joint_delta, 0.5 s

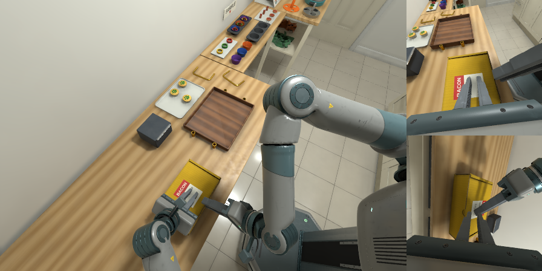R joints 106 -5 -117 113 -124 92 45, 598 63 125, 75 -16 -64, 63 -13 77, 17. L joints 68 30 -63 80 -76 78 -58, 664 48 96, -13 -66 -74, -98 21 -1, 16. Torso joints 700. Base. Camera 595 195 810, 14 -49 -86, -94 -34 4

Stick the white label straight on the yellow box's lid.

R545535529558535515499555 L533527515525528537527534 B500500500
